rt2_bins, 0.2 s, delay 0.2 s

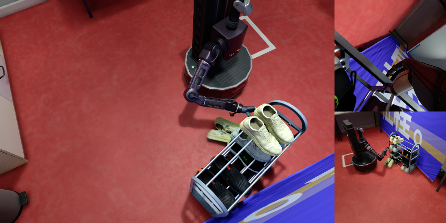R 540 -165 327, 99 -11 4, 11 99 0, 10, tips 13 29 104, 20 51 105, 3 52 105, -10 51 103, -23 47 92. Base. Camera 727 -904 1743, -38 20 -90, 60 80 -7

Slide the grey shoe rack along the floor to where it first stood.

0 131 131 128 128 128 126 255 128 128 128 128 128 128 128 128 128 128 128 128 128 128 128 128 128 128
